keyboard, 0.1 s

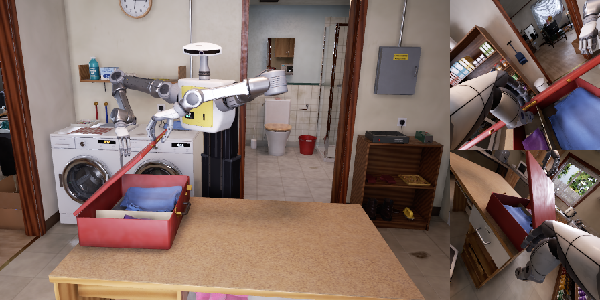R -537 541 1879, 5 99 -13, 36 -14 -92, 44, tips 14 21 134, 25 81 135, 6 81 135, -11 82 132. L -276 351 1451, -24 97 1, 97 24 -5, 22, tips 15 -32 134, 25 -70 136, 7 -70 135, -12 -70 132. Base. Camera 729, 0 27 96, 100 -1 0

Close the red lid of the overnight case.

L> d1 f1 x1 middle -1 1 0
